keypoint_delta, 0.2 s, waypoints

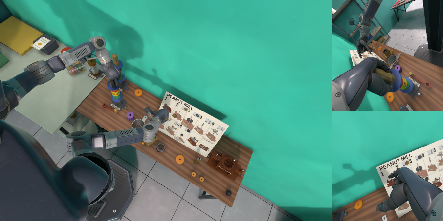R 41 1003 491, -28 65 71, 93 1 36, 62, tips 15 -5 124, 15 99 126, 6 44 74, -10 40 66, -21 39 60. L -228 979 630, 0 100 0, -59 0 81, 28, tips 14 -25 124, 24 -67 126, 5 -70 126, -11 -43 56, -22 -42 51. Base. Camera 1245, 8 90 43, 100 -9 0

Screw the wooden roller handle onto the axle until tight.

R501501501496499498504499501t500500500i500500500m500500500r500500500l500500500 L502500501484501493514501509t499503500i500497500m500497500r500500500l501500501 B500500500
